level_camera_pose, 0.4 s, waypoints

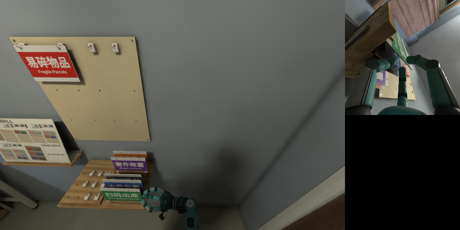R -143 683 271, -94 -34 4, 28 -84 -46, 21, tips 0 -18 152, 16 9 152, -16 9 152. Base. Head 86 33. Camera 734, 0 54 84, 100 0 0
R464671318406466504528416454021t500500500i500500500m500500500 B500500500 E500500

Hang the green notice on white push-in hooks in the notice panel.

R463671318406466504528416454021t500499500
